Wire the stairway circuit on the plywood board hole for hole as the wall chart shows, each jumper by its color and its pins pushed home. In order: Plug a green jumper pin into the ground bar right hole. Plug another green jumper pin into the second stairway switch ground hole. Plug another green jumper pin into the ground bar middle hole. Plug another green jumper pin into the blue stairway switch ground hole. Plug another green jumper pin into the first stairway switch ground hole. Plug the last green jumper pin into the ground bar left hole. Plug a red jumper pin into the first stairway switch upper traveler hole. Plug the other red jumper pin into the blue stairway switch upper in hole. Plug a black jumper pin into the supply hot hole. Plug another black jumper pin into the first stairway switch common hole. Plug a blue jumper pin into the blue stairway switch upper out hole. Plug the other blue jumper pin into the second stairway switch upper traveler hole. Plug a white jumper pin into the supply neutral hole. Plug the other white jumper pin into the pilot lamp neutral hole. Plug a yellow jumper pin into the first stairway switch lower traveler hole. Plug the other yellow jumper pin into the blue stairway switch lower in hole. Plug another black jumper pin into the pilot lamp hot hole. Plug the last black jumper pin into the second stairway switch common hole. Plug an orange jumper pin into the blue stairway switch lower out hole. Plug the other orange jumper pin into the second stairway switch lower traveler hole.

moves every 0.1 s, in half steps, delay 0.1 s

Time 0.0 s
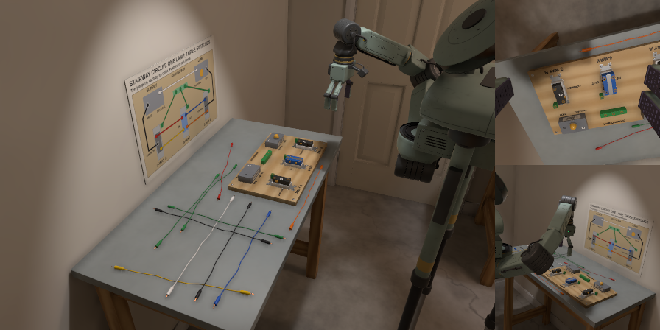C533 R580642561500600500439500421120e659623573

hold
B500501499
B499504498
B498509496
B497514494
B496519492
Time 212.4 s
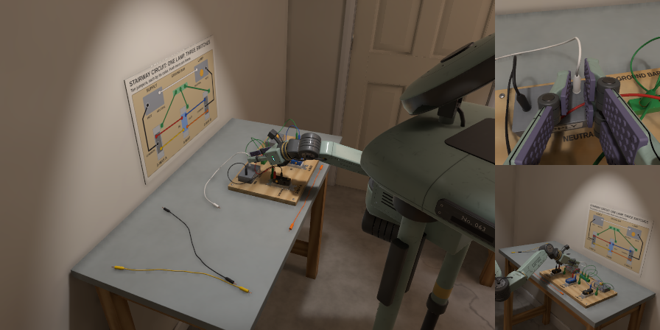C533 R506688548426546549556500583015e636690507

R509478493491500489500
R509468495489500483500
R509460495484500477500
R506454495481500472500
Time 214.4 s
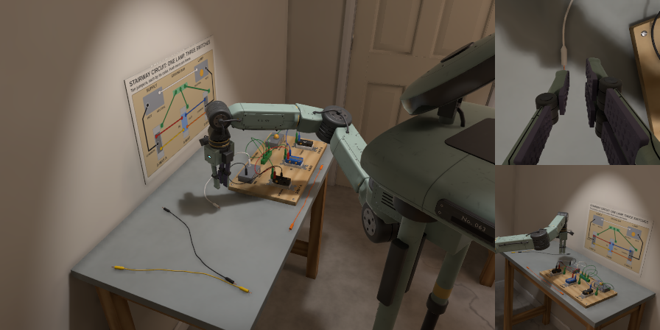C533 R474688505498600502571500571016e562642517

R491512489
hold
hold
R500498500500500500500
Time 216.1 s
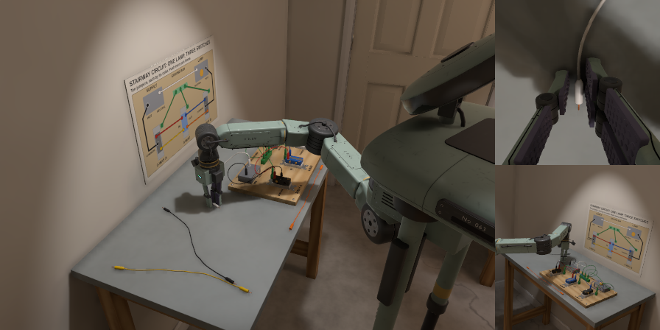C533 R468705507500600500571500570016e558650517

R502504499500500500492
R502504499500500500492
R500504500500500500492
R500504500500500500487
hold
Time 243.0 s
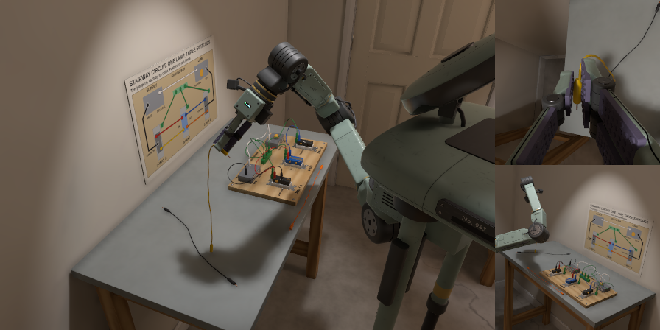C533 R487621456434574487529541586007e572638518

R549560579514500512500
R549562576516500510500
R549564576517500509500e571594516
R551564577517500509500
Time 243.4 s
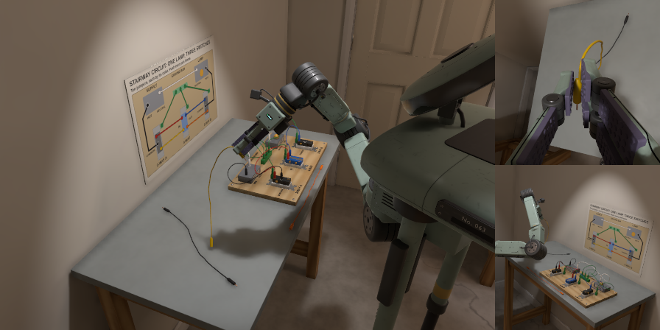C533 R496632470428569493526536589007e585652523

R549562579517500509500
R549562579519500511500
R548562574517500509500
R548562577517500509500
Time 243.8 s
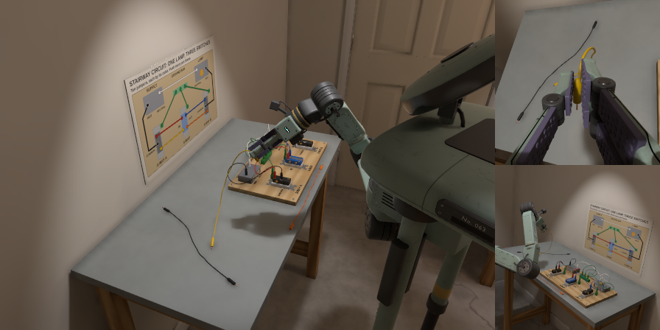C533 R508647488422562503523525594007e605681521

R547560580517498509500
R546560578517498509500
R548560577517498509500e539614436
R548560574517498509500
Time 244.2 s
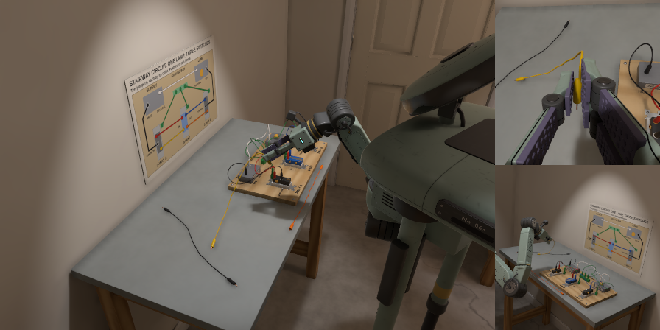C533 R518660505417555509520515597007e617706509

R550562573517496509500
R550562573517496509500
R545558564515496509500
R535554551511498507500
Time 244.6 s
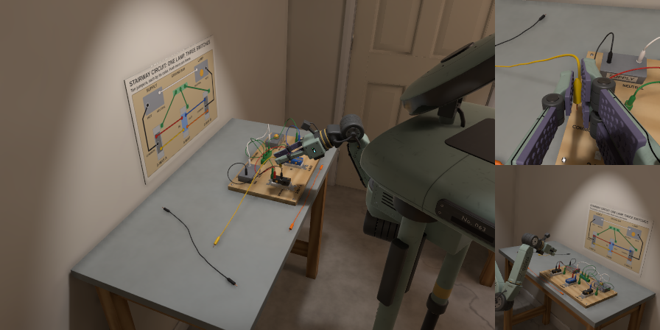C533 R529673520413547512516504599007e620726493

R524550537508498504500
R513542523
R506532511
R502524503
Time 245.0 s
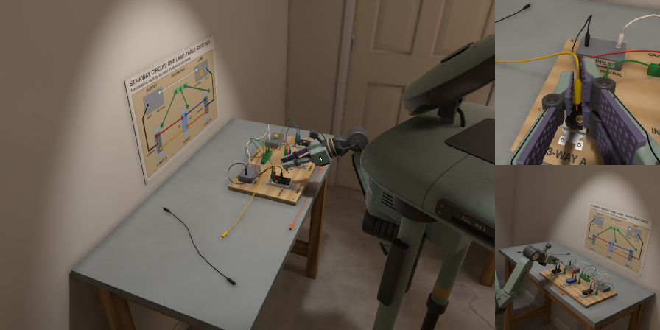C533 R533683527411544513515500599007e618734484

R501514502
R500506500
hold
hold
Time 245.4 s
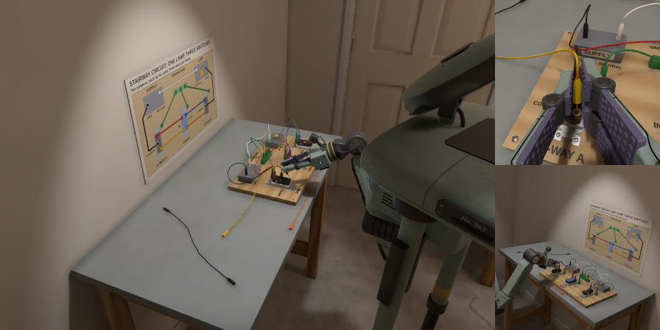C533 R533685527411544513515500599007e618735483

hold
hold
hold
hold
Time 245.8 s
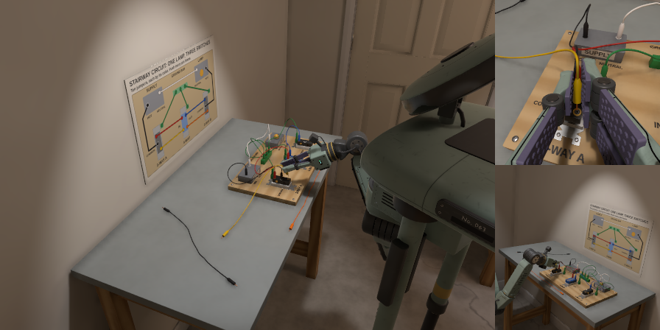C533 R533685527411544513515500599007e618735483

hold
hold
hold
hold
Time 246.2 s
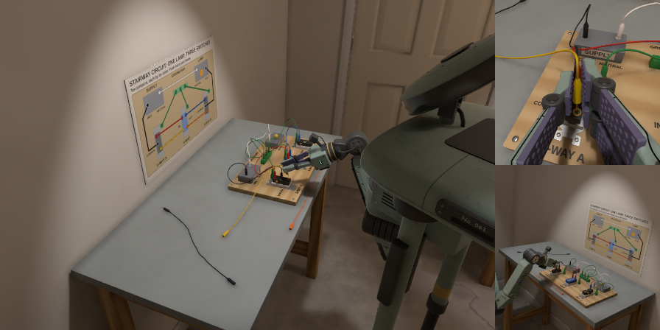C533 R533685527411544513515500599007e618735483

hold
hold
R502504499
R503508500
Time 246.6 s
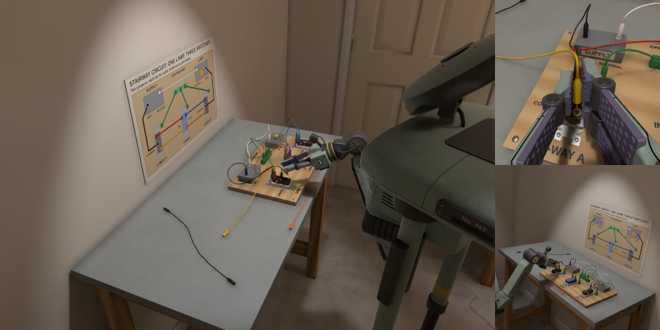C533 R533685527411544513515500599007e618735482

R498510501
R496510501
R496510501
R497508500
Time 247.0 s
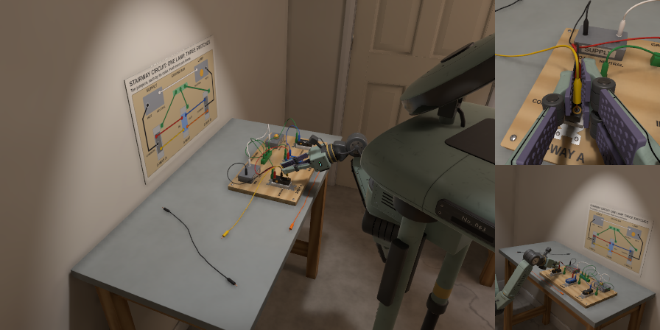C533 R533687527411544513515500599007e617737481

R497506500
R497506500
hold
hold
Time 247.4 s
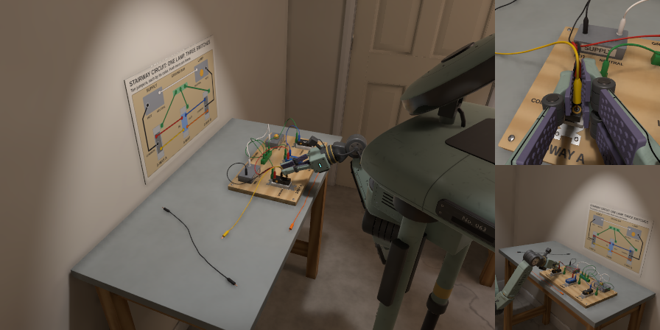C533 R533688527411544514515500599007e617737480

hold
hold
hold
hold
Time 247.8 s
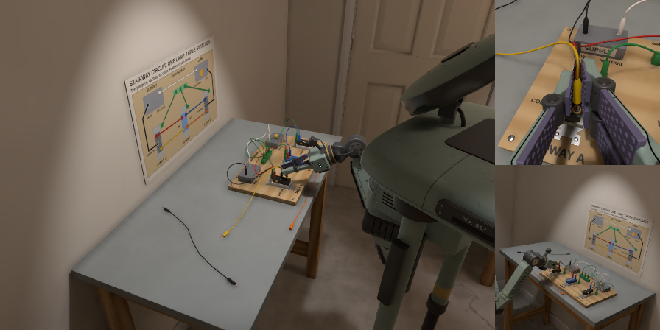C533 R533688527411544514515500599007e617737480

hold
hold
hold
hold
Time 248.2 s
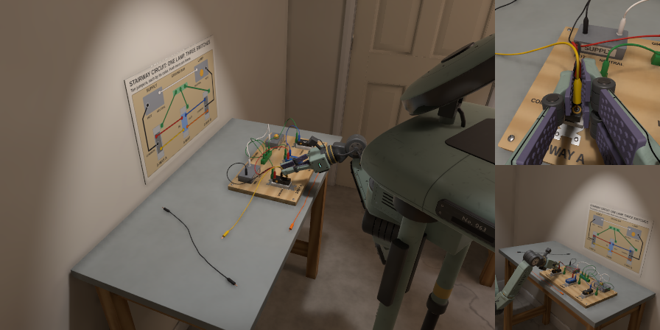C533 R533688527411544514515500599007e617737480

hold
R502506499
R506504498
R509504498
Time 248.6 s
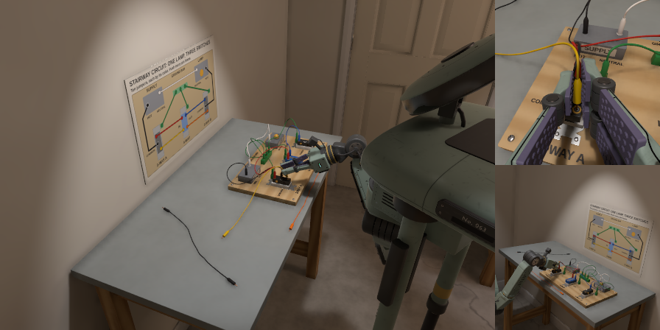C533 R533688527411544514515500599007e616738480

R512504499499500498500
R513504497
R513504497
R513504497
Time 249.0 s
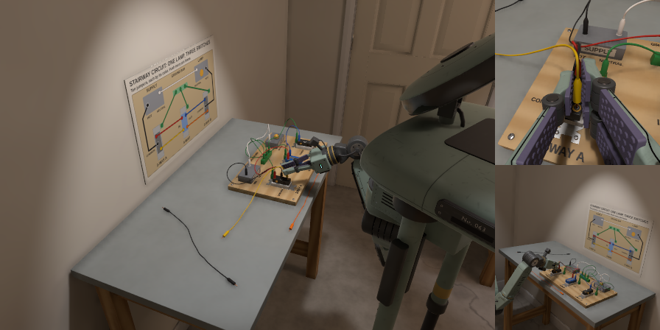C533 R534688527411542514515499599007e616738479

R513506497
R509510498
R504514499
R504518499
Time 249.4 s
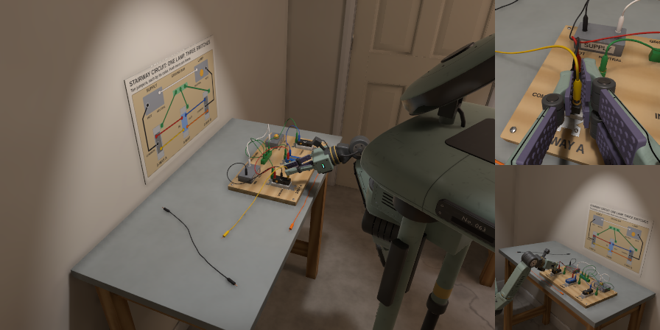C533 R536688527411543514515500599007e617738478

R502522499
R500524500
R497518500
hold
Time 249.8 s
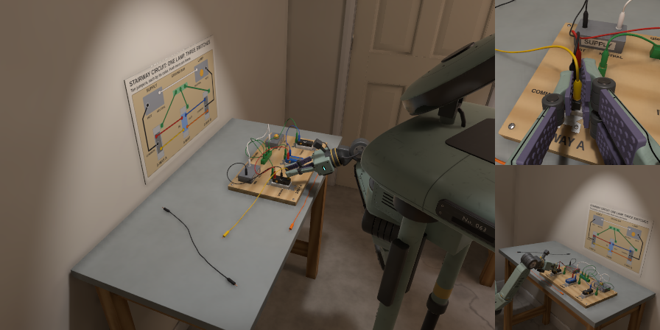C533 R536690527410542514515499599007e616740476

R498518501
hold
hold
hold
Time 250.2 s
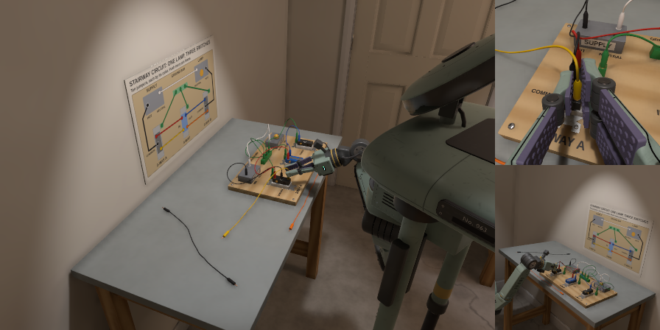C533 R536690527410542514515499599007e616740476

hold
hold
hold
hold
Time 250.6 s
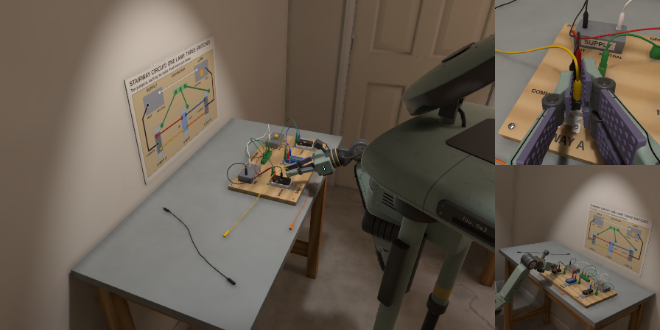C533 R536690527410542514515499599007e616740476

hold
hold
hold
hold
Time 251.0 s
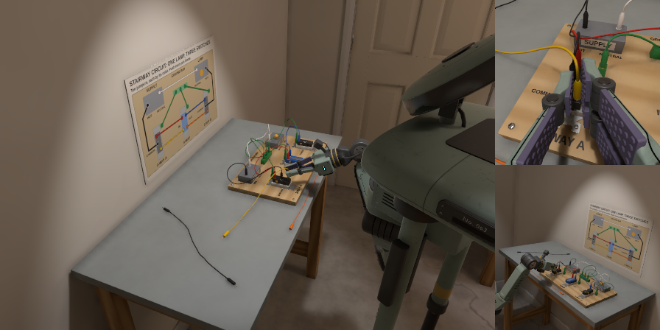C533 R536690527410542514515499599007e616740476

R498510501
R500502500498500494510
R500500500496500495507
R500498500499500498500
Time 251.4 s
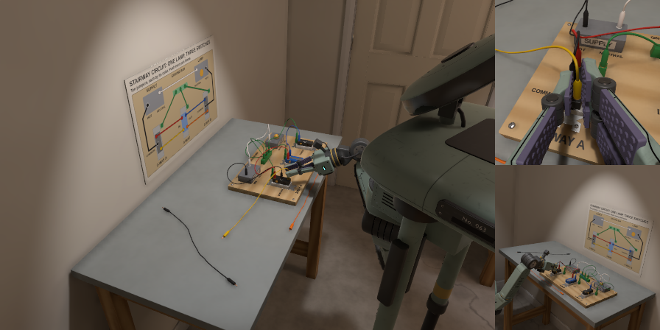C533 R536690527411543514515500599012e617739477

hold
hold
R504498499
R513494497
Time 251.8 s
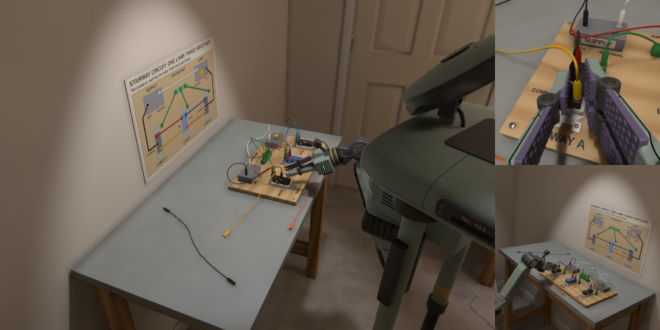C533 R536690527411544514515500599014e617739477

R525488496
R532484495
R526484497498500497500
R518482496494498492500
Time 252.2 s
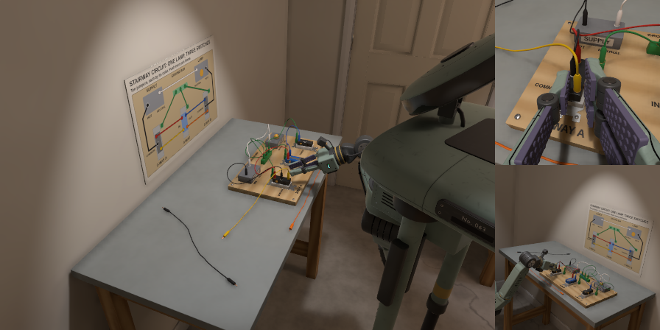C533 R541687526411544514516500599014e620737478

R513472497489498486500
R513460497481496479500
R510450497471496477500e544396585
R506444495465496474500e555374579
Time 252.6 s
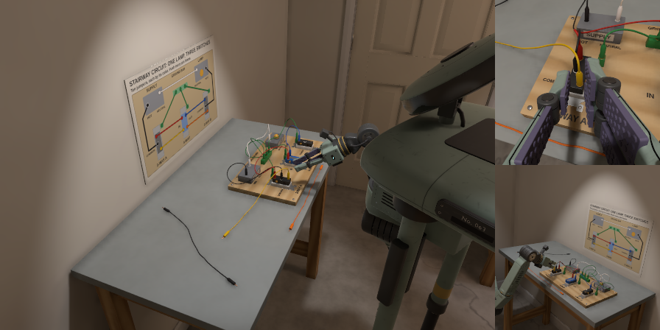C533 R544680525417555507514509599014e628722492

R496444488465502474500e556364565
R485450481465510474500e539372553
R469462471471520477500e510396545
R456470461477530475500
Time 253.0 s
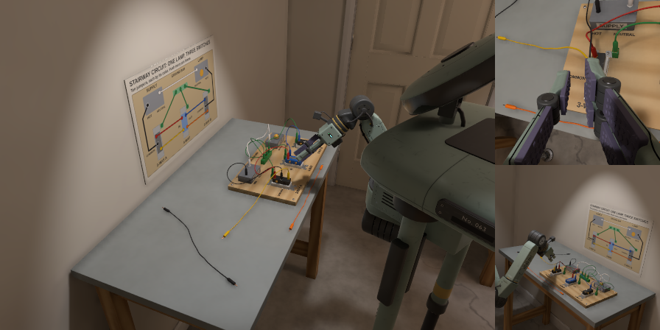C533 R543669522429570494522531593014e636696504

R447480452483536472500
R442488449485540471500
R439496449485542471500
R437500445482542471500
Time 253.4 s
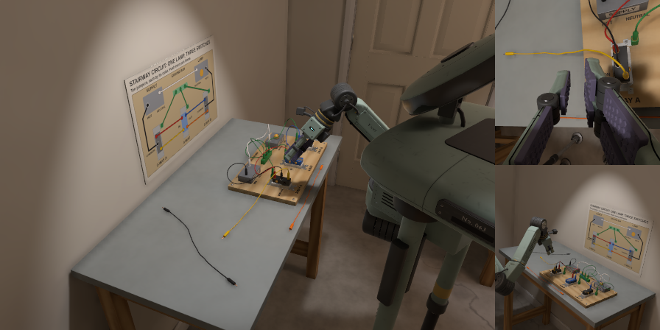C533 R531665513444583501552534578014e630673513

R438500444482542474500
R438500444480542475500
R438500444479542476500
R438502444479542476500e409422513
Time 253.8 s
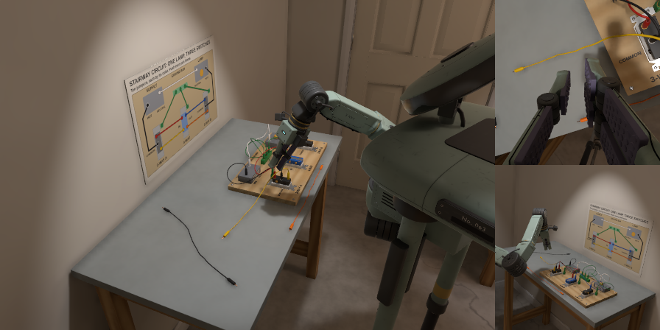C533 R518665501463593503579529554014e614651519

R438506444478542479500e407436507
R441512447478542482500e414450501
R442520449478544482500e419458497
R445530449480546480500e424468497
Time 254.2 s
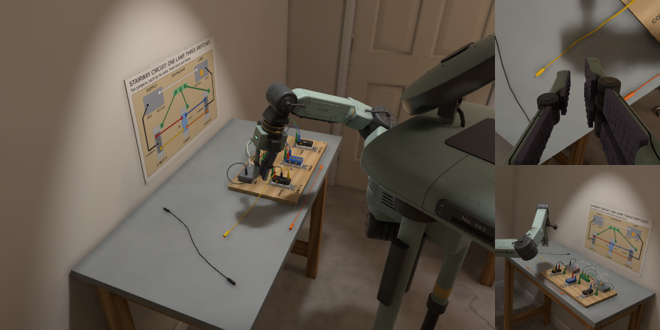C533 R505667489479598497595522522014e595639520

R451538454488544481500e422480495
R454542457496544482500e420484492
R455544462508542484500e421472483
R456542463515540483500e419460475
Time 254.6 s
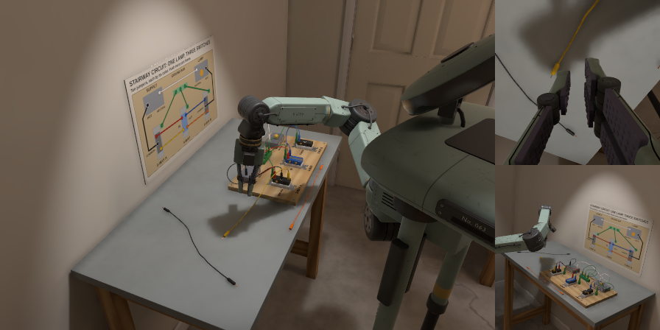C533 R495675480491599495599508489014e579634518

R458544462513542484500e418466470
R456544461507544489500
R460540465500540497500
R464536467496536501500
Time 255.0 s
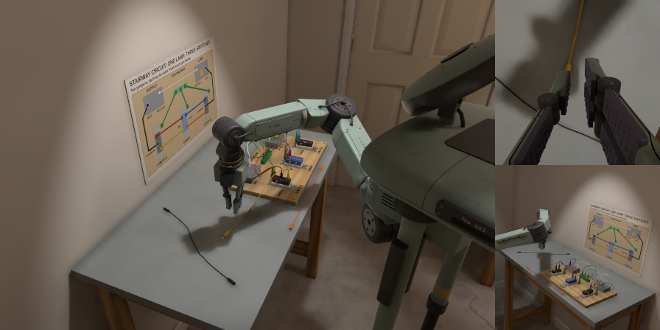C533 R485685472501600504592500460014e563629512

R473528475494528502500
R483518485495518504500
R491508492
hold
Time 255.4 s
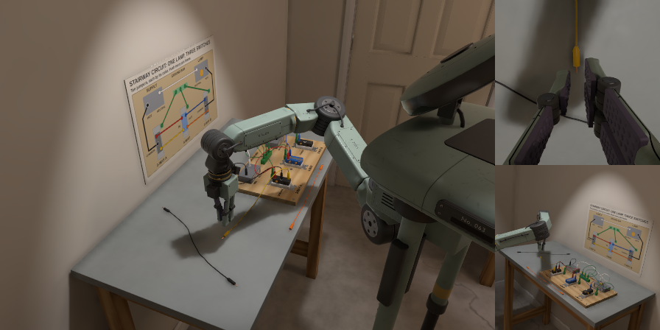C533 R480690468501600501583500444014e559630511

R500500500498500501500
hold
hold
R501508504500498500500
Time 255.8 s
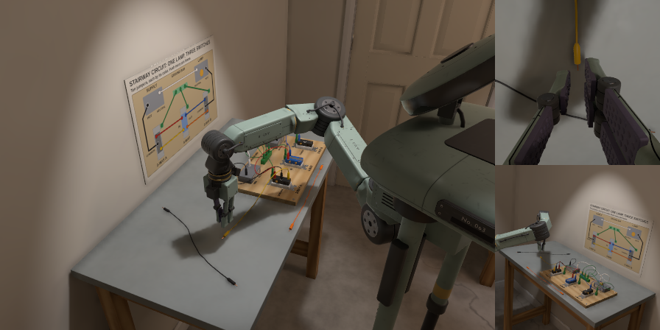C533 R480690467500600500583500444014e559630511

R505520509500496500500
R508534514500496500500
R509544518500494500500
R511548517500494500500
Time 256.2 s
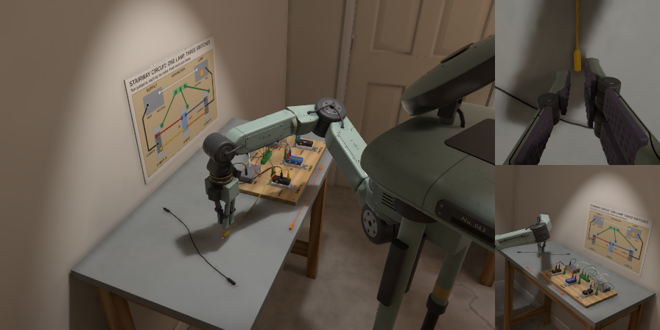C533 R481695470500600500584500446014e561633513

R508546514500496500500
R505534509
R502526503
R500516500e499514506
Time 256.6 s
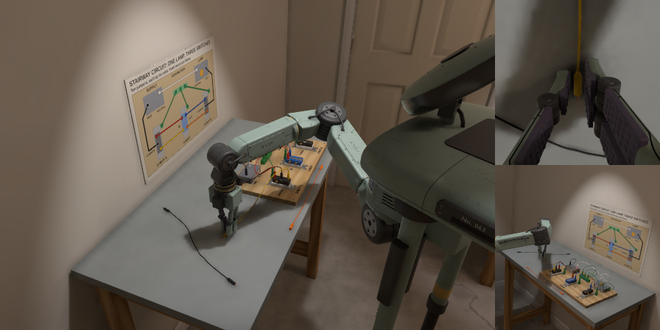C533 R483703472500600500586500448014e562637515

R500510500
hold
hold
R500504500500500500493
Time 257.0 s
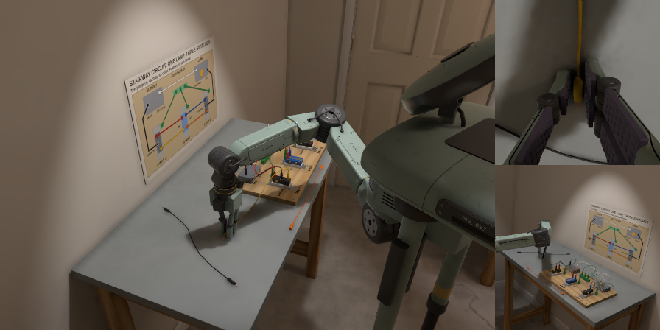C533 R483705472500600500586500448014e562638516

R500504500500500500493
R500504500500500500493
R498504501500500500488
hold
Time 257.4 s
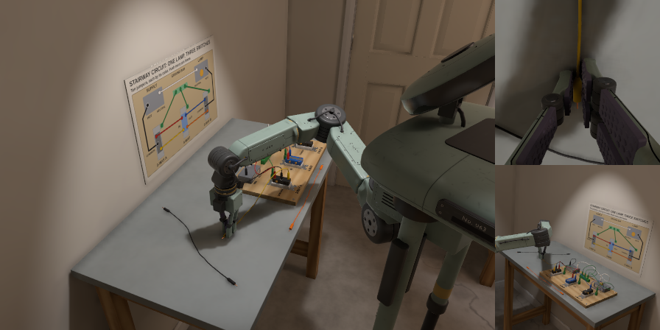C533 R483705472500600500586500448008e562638516

hold
hold
hold
R500500500
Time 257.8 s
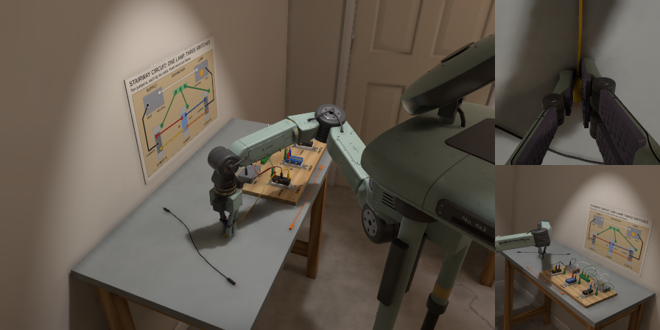C533 R483705472500600500586500448007e562638516

R500492500
R500480500
R500464500
R500456500
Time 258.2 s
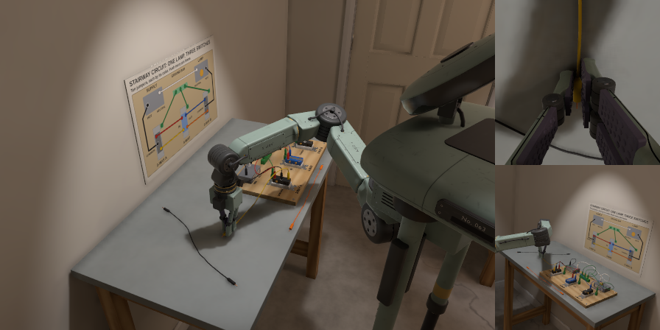C533 R483701472500600500586500448007e563636515

R500462500
R498472501
R500486500
R500494500
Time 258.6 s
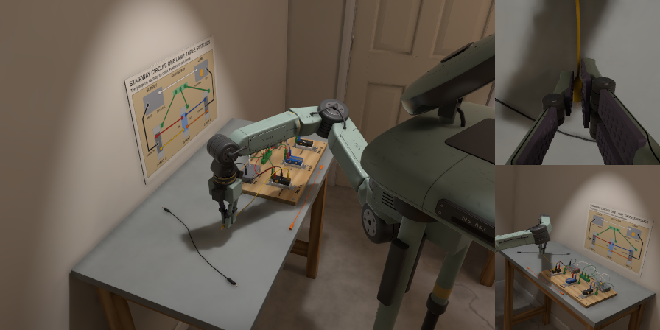C533 R483695472500600500586500448007e563634514

hold
hold
R505490506502496499500
R510476513506492498500
R517458525511486494500
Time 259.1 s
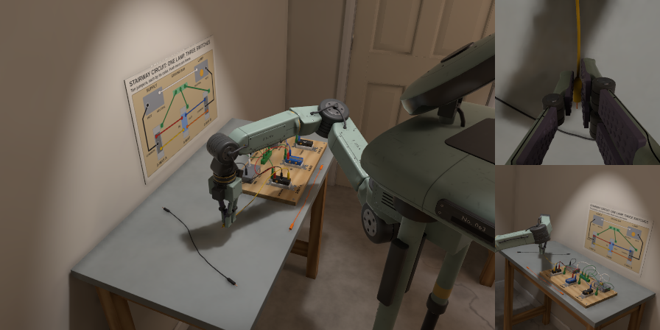C533 R483693473501600501587500450007e564632514

R523442535515480493500
R531428546518474491500
R539420556521470491500e533462490
R545426564524470491500
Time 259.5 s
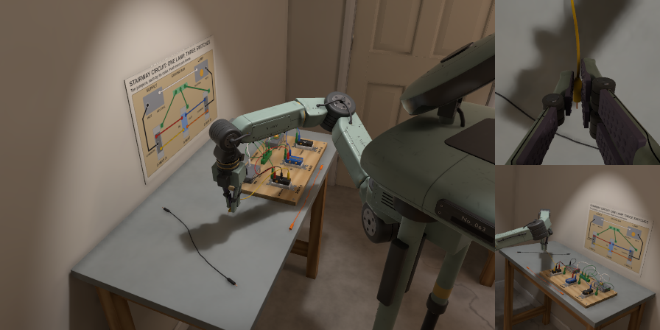C533 R489680481504599512593501464007e569624512

R548434571525468493500
R553442578525468493500
R556450581525470496500
R557454585526470497500
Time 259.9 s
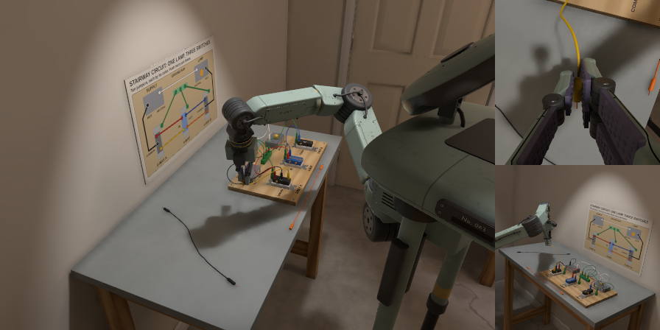C533 R500667496504595530599501487007e583619511

R558454587526468497500e588502502
R557454585526468500500e590512501
R557456585524470501500e596518499
R556456584525470503500e598524495
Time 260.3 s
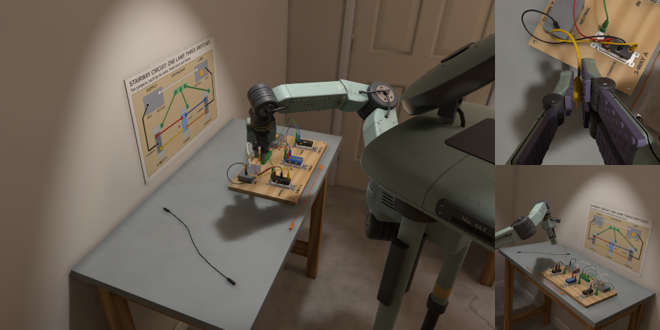C533 R512657514494588547599501510007e603621511

R556460584525470503500
R554472588525468506500
R548490587523468507500
R544508588523470510500
